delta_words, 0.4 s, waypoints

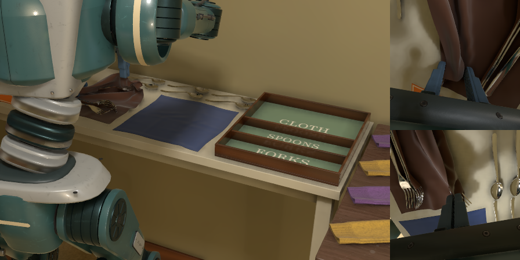R -195 638 1563, 1 100 0, 43 0 90, 2. L -332 697 1589, 15 94 30, -41 33 -85, 34. Base. Camera 719, 0 46 89, 100 -1 0

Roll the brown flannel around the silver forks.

R right 0 tipaway 0 open 3 L right 1 down 2 away 2 close 6 B500500500
